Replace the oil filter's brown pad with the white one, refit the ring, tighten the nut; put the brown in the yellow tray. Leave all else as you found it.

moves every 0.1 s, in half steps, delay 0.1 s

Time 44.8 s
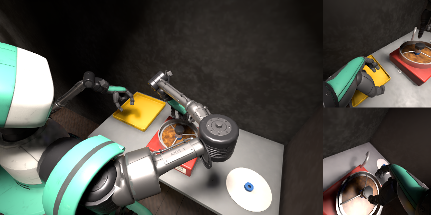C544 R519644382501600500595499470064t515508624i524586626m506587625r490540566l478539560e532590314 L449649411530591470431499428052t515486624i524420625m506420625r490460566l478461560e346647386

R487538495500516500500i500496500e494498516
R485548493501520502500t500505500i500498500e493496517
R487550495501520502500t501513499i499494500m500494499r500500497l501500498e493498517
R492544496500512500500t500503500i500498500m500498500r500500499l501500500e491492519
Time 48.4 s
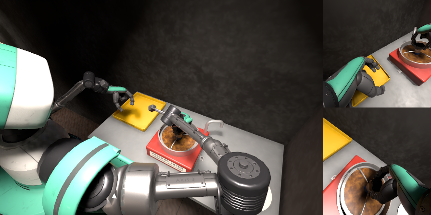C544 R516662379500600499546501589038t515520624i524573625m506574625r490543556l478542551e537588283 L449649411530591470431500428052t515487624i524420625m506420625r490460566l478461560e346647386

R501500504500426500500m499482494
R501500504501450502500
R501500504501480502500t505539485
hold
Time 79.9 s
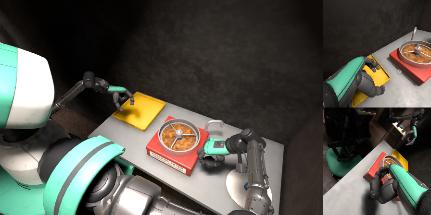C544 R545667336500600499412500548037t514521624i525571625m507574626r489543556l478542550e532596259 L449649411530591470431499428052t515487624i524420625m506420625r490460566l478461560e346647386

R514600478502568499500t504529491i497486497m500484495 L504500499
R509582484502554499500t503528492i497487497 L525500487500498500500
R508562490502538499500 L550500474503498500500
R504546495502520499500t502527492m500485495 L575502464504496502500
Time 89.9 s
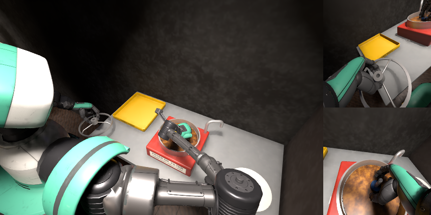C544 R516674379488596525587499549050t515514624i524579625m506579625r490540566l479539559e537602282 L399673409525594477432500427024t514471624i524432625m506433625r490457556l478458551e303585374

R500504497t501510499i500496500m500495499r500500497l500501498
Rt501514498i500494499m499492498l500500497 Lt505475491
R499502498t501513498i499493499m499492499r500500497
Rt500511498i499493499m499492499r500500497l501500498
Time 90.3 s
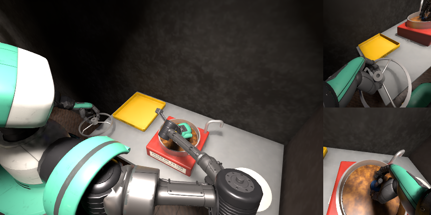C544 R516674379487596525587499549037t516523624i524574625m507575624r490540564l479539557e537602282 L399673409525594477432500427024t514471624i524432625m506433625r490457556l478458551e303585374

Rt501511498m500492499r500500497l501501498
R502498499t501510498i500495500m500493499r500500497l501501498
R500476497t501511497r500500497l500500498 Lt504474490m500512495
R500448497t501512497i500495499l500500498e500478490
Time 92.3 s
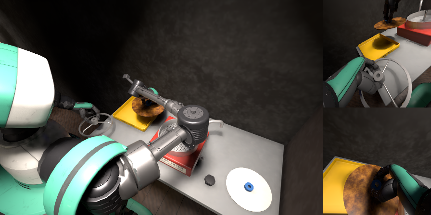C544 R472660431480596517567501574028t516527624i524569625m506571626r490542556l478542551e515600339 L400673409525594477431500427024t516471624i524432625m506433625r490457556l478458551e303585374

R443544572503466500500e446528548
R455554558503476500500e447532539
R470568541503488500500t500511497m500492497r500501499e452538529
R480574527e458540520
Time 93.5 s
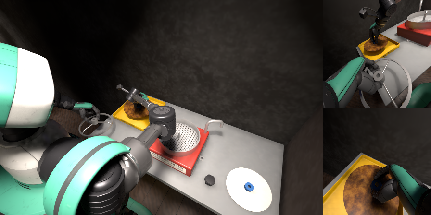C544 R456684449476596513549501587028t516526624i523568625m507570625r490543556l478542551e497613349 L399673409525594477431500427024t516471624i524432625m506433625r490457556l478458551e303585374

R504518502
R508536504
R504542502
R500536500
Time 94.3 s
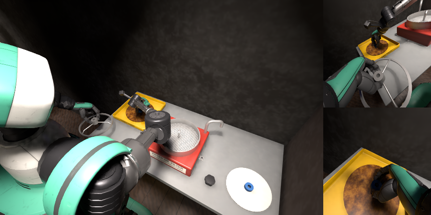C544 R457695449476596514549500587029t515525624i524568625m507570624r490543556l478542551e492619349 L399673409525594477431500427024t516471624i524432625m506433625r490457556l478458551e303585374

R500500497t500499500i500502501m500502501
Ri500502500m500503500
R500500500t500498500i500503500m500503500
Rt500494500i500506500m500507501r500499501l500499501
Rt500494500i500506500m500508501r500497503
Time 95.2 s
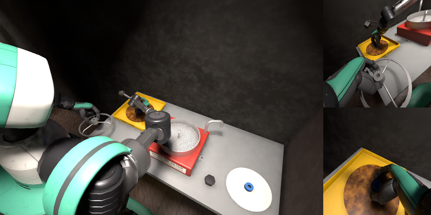C544 R457695449476596513549500587046t515517624i524577625m507578625r490541560l479540555e492619349 L399673409525594477431500427024t516471624i524432625m506433625r490457556l478458551e303585374

R500446497i500503500m500503500r500500504
R503426490m500498500r500500502l500500502
R508420480l500500502
R521424453501506502500e564458470
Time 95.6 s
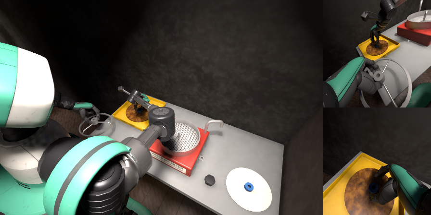C544 R458683448476596514549500587053t515513624i524580625m506583625r490540566l478540557e500611348 L399673409525594477431500427024t516471624i524432625m506433625r490457556l478458551e303585374

R536432426503514505500l500500502e583462447
R546438405503516505500e587466432
R550442394503518505500e583468420
R551446388505518507500
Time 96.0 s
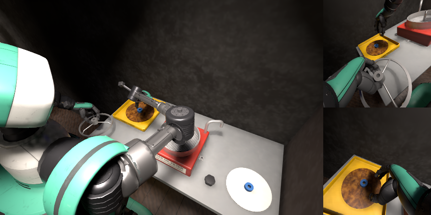C544 R466668432475595519558499582052t515513624i524580625m506581625r490540566l478540559e518604335 L400673409525594477431500427024t516471624i524432625m506433625r490457556l478458551e303585374

R552446390505518507500l501499500
R557450394503518505500e559480395
R566456395502518506500e548476391
R575462398502522506500e537478386
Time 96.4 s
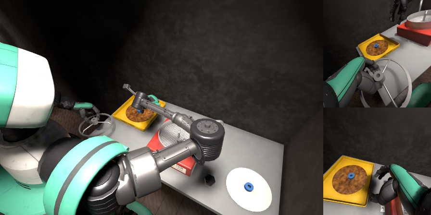C544 R479657409474593526569499573052t515513624i524580625m506581625r490540566l479539559e532599312 L399673409525594477431500427024t516471624i524432625m506433625r490457556l478458551e303585374

R583472403501526504500e526486384
R593478413501530502500e516490386
R602486419500534500500e504494394
R606494425497534500500e497494402
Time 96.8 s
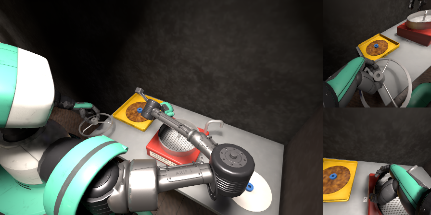C544 R495651392477592532580499559052t515513624i524580625m506581625r490540566l479539559e537597293 L399673409525594477431500427024t516471624i524432625m506433625r490457556l478458551e303585374

R610500430498534501500e491496404
R614500432500534500500e484496414
R611500432500534500500
R608504432500534500500
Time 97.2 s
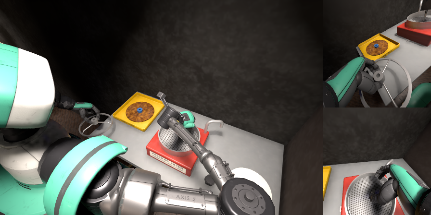C544 R520651378486592537593500537052t515513624i524580625m506581625r490540566l479539559e536596272 L399673409525594477431500427024t516471624i524432625m506433625r490457556l478458551e303585374

R608510432497536500500
R607516430497534500500
R604526429497530500500
R602534429494526499500
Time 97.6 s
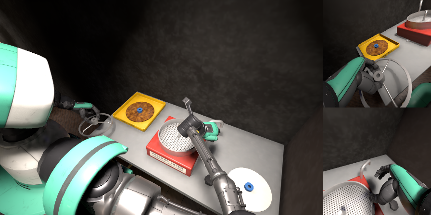C544 R547654362496592539600500509052t515513624i524580625m506581625r490540566l479539559e530596255 L399673409525594477431500427024t516471624i524432625m506433625r490457556l478458551e303585374

R598540427493522500500
R593546427493520500500
R590552427493520500500
R588556426493520500500
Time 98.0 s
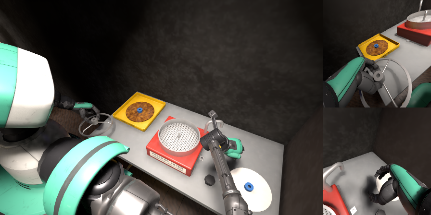C544 R569663347502594534600501493052t515513624i524580625m506581625r490540566l479539559e528595250 L399673409525594477431500427024t516471624i524432625m506433625r490457556l478458551e303585374

R586556428493518500500
R581552434494518499500
R572546442494516499500
R554534455496512501500
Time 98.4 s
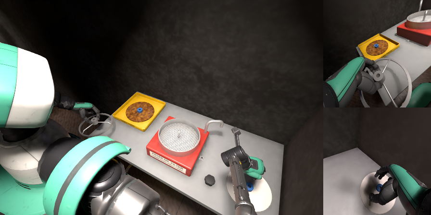C544 R588675332506596529598500479052t515513624i524580625m506581625r490540566l479539559e528596252 L399673409525594477431500427024t516471624i524432625m506433625r490457556l478458551e303585374

R535520470497508500500
R517510486
R507504495499502498500
R502500499500502500500
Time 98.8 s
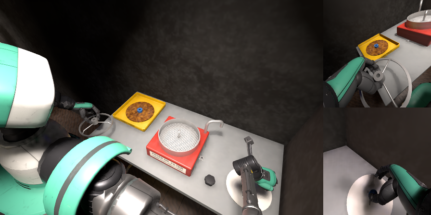C544 R595679327507596527597500475052t515513624i524580625m506581625r490540566l479539559e529596253 L400673409525594477431500427024t516471624i524432625m506433625r490457556l478458551e303585374

Lt502474490i498515496m500512495
hold
hold
hold
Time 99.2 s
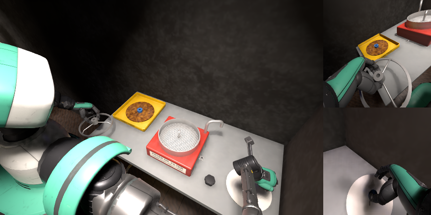C544 R595679326507596527597500474052t515513624i524580625m506581625r490540566l479539559e529596253 L399673409525594477431500427024t515471624i524432625m506433625r490457556l478458551e303585374

R492518496
R486538490
R485546489500502500500 Lt504475491i498514496
R486546490
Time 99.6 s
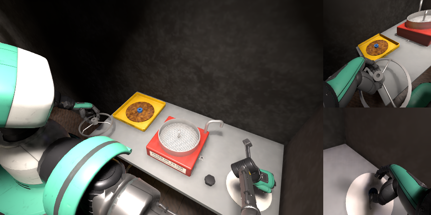C544 R594683325507596527597500474052t515513624i524580625m506581625r490540566l479539559e529597253 L399673409525594477431500427024t514471624i524432625m506433625r490457556l478458551e303585374

R491540494
R495534496
R497530500
R499528498
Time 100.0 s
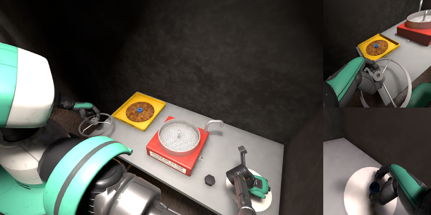C544 R592692324507596527596500473052t515513624i524580625m506581625r490540566l479539559e530598256 L399673409525594477431500427024t515471624i524432625m506433625r490457556l478458551e303585374

R500516500
hold
Rm501500500
Rt500503500i500497500m501498500
Rt500508500i500492500m500492500
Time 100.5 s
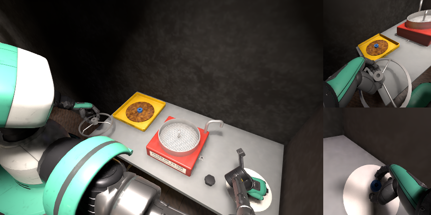C544 R592696324508596527596500473052t515513624i524580625m506581625r490540566l479539559e531599258 L399673409525594477431500427024t515471624i524432625m506433625r490457556l478458551e303585374

Rt500512500i500489500m500488500
Rt500501500i500499500m499500500
Rt500505500i500498500m500499500r500500499l500501499
Rt500509498i499496499m500497499r500500497l500500497
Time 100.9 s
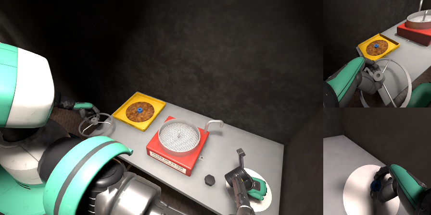C544 R592696324508596527596500473039t515520624i524573625m506575625r490540566l479539559e531600258 L399673409525594477431500427024t515471624i524432625m506433625r490457556l478458551e303585374

Rt500510498l501500497
Rt500505499i500497500m500497500r500500497l501500497
Rt500504500i500498500m500497500r500500497l501501498
Rl500500498
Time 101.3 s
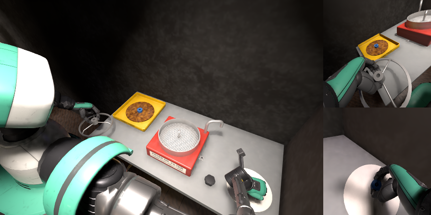C544 R592696324508596527596500473031t515525624i524570625m506572625r490540563l479539556e531600258 L399673409525594477431500427024t515471624i524432625m506433625r490457556l478458551e303585374

Rt501506499i500496499m500496499r500500497l500500498
R500496500t501507498i500495499m500495499l500500498
R500476500t501508498r500501497l500501498
R500452500l500501498
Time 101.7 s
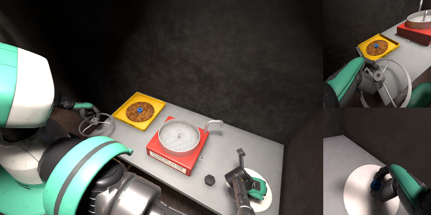C544 R592694324508596527596500473029t516526624i524568625m507571625r490540559l479540553e531599257 L400673409525594477431500427024t515471624i524432625m506433625r490457556l478458551e303585374

R499438498r500501498 Lt505475491
R499430498t500508499m500495499r500501498l500501499
R500418500l500501499
R497406502i499498500m499493499r499501499
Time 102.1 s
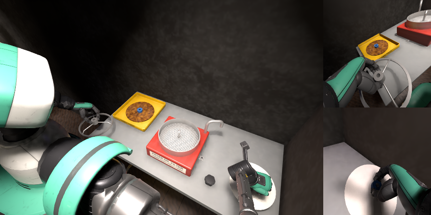C544 R591681324508596527596500473025t516528624i524566624m507571625r490541557l478541552e528596252 L399673409525594477431500427024t516471624i524432625m506433625r490457556l478458551e303585374

R485404510t499506499i499498500m499494499r499501499
R472410522t499504499r499502499
R452430539t499503499i500499500m500496498r500501500
R435448550t499502499i501501500r500500502l501500502
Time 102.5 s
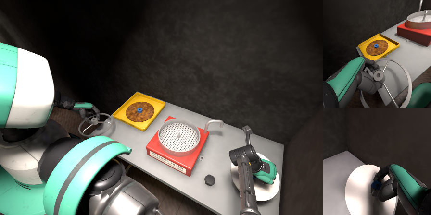C544 R585660328508596527596500473025t516528624i523565625m506570626r490543556l478541551e525593246 L399673409525594477431500427024t517471624i524432625m506433625r490457556l478458551e303585374

R425462557t499501500m501497499r500499503l501499503
R423468561t499501500r500499504l501499503
R422470562t499501500m500498500r500499503l500499503
R420470561r500499503
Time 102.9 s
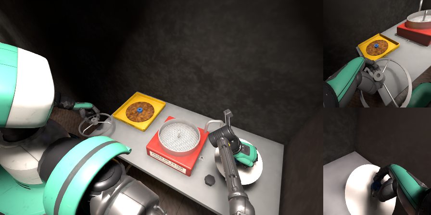C544 R568652341508596527596500473027t515526624i524566625m507570625r490541560l479540554e528594251 L399673409525594477431500427024t517471624i524432625m506433625r490457556l478458551e303585374

R422472559t500501500i500501501m500499500l500499502 Lt502475491m500511496
R423472561r500499502l501499502
R422474562500496500500r500500502
R420478561500490500500e525504563
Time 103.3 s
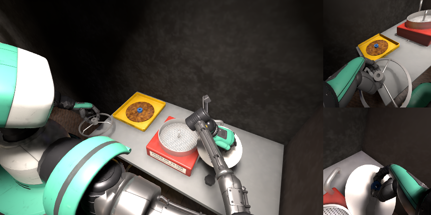C544 R551646353508596527597499474028t515526625i524567626m507570626r490540563l479539557e533596262 L399673409525594477431500427024t516471624i524432625m506433625r490457556l478458551e303585374

R420486561498470501500t500501500l500500501e516500547
R423492561500450500500r500500501e508500529
R423498561500440500500e507498520
R423500561500438500500e506498523
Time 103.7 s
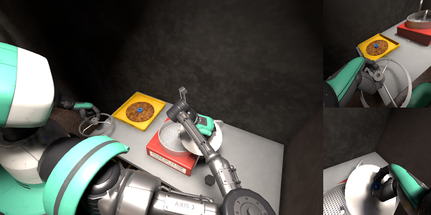C544 R533644366499596527600499506028t515525625i524567626m507570626r490541564l479539558e535596271 L399673409525594477431500427024t516471624i524432625m506433625r490457556l478458551e303585374

R423502561500438500500e506504525
R428506558501442502500
R447522542501458502500
R470542523501476502500
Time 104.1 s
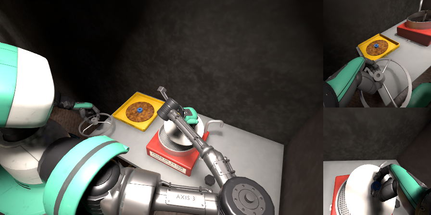C544 R519645377489596525591499542028t515525625i524567626m507570626r490541564l479539558e536597275 L399673409525594477431500427024t516471624i524432625m506433625r490457556l478458551e303585374

R487550509501490502500
R497546502l500500501
R502528499
R502510499500500500500
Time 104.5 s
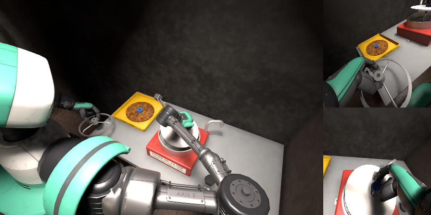C544 R516656379487596524588500548028t515525625i524567626m507570626r490541564l478539559e536600278 L400673409525594477431500427024t516471624i524432625m506433625r490457556l478458551e303585374

hold
hold
R500498503492500496500
R499498506484500491500
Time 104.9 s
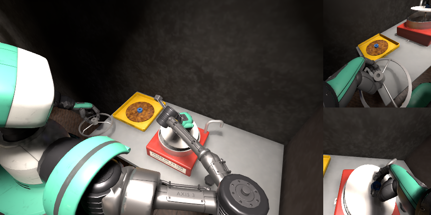C544 R516656379488597522588500548028t515525625i524567626m507570626r490541564l478539559e537600279 L399673409525594477431500427024t516471624i524432625m506433625r490457556l478458551e303585374

R497496510480500489500
R497496510480500489500
R496498508481500491500
R497498507484500491500
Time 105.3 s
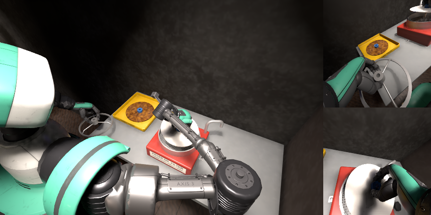C544 R515656380496600508588500548028t515525625i524567626m507570626r490541564l478539559e537600289 L399673409525594477431500427024t516471624i524432625m506433625r490457556l478458551e303585374

R498498504489500495500
R498498501495500496500
R500498500499500498500
hold
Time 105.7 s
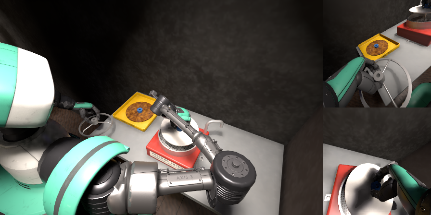C544 R515656381499600503588499548028t515525625i524567626m507570626r490541564l478539559e537600293 L399673409525594477431500427024t516471624i524432625m506433625r490457556l478458551e303585374

hold
hold
hold
R497504500493500497500
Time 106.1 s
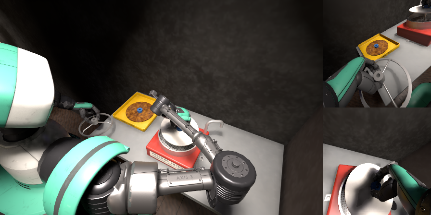C544 R515656381499600503588500548028t515525625i524567626m507570626r490541564l478539559e537600293 L399673409525594477431500427024t516471624i524432625m506433625r490457556l478458551e303585374

R496506501489500495500
R497508502490500497500
R498512501e500496510
R499514498
